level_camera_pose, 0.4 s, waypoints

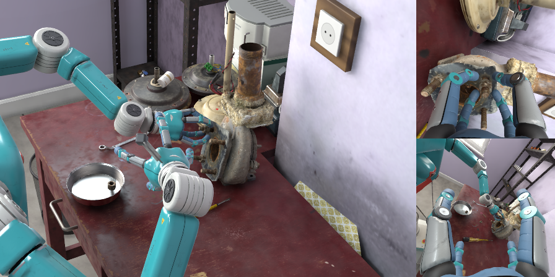R -65 850 1079, -32 29 90, 94 19 27, 126, tips 0 -73 123, 72 0 123, 0 72 123, -72 0 123. L 44 1105 1511, 92 29 26, -10 -48 87, 36, tips 0 24 123, 25 0 123, 0 -25 123, -25 0 123. Camera 1227, 3 60 80, 100 -5 0
R484712520468529590594519527126t500500500i500500500m500500500r500500500 L511776628592529526490452587036t500500500i500500500m500500500r500500500

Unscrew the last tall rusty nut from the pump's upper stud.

R484713520 L511776627592530526524406523030t500495500i496500500m500504500r504500500
